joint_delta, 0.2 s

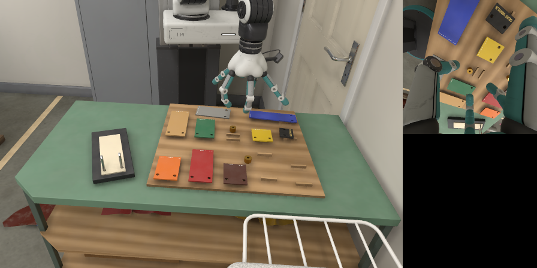R joints -12 27 109 -1 45 50, 555 107 113, 0 -1 -100, 79 -61 0, 74, tips 0 -45 146, 113 -37 129, 27 36 147, -27 36 147, -112 -37 130. Torso joints 712. Base. Camera 1319 -119 540, -81 12 -57, 12 99 3

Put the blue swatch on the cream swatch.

R433497508507495476501t500500500i500500500m500500500r500500500l500500500
